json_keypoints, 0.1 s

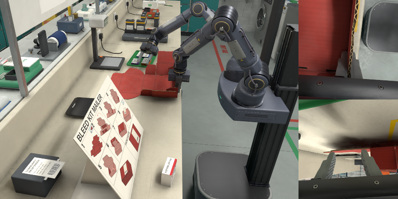R 644 -200 74, 33 75 -58, -93 34 -9, 50. L 421 73 29, 0 -16 -99, -100 1 0, 3. Base. Camera 471 1431 744, 7 -86 -50, -100 -9 3
{"right": {"points": [603.9, -289.6, 143.5, 676.4, -212.3, 77.2, 610.8, -188.0, 70.8]}, "left": {"points": [420.1, 91.7, 148.0, 409.2, 73.1, 29.4, 431.8, 72.9, 29.5]}, "base": [0.0, 0.0, 0.000]}

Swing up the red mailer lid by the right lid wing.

{"right": {"points": [612.8, -279.8, 137.5, 681.8, -208.5, 61.4, 623.3, -172.1, 74.7]}, "left": {"points": [420.4, 92.0, 147.4, 410.3, 73.0, 28.9, 430.3, 72.9, 28.9]}}
